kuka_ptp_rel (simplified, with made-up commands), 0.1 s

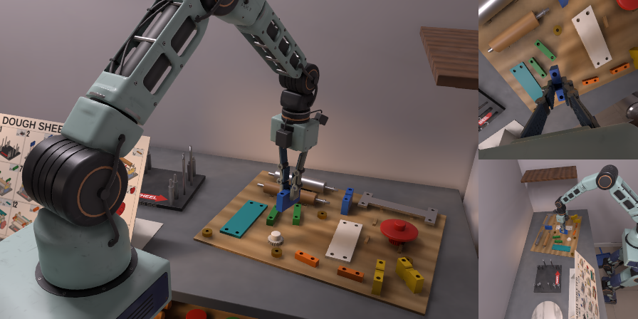R joints 9 43 -3 88 3 49 -2, 573 -112 935, 0 1 -100, -22 -98 0, 17. Torso joints 408. Base. Camera -392 -474 1509, 80 41 -44, 47 -88 2

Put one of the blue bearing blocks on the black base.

PTP_REL {A1 -1.99, A2 -1.25, A3 0.26, A4 0.56, A5 -0.34, A6 0.59, A7 1.31}
GRIP(0.4)
